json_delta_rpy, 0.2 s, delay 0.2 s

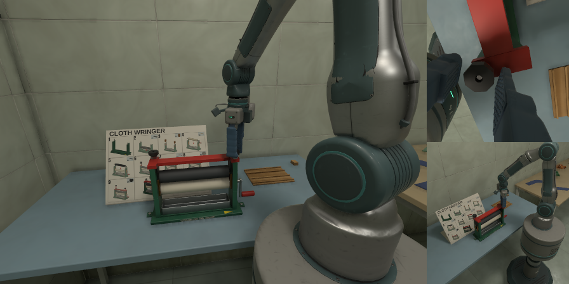R 340 197 234, -1 0 -100, 95 -32 -1, 42. Base. Camera -294 220 481, 94 8 -33, 8 -100 -2

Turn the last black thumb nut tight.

{"arm": {"position": {"x": -2.6, "y": 7.9, "z": 0.0}, "rotation": {"roll": -0.1, "pitch": 0.0, "yaw": 24.5}}}
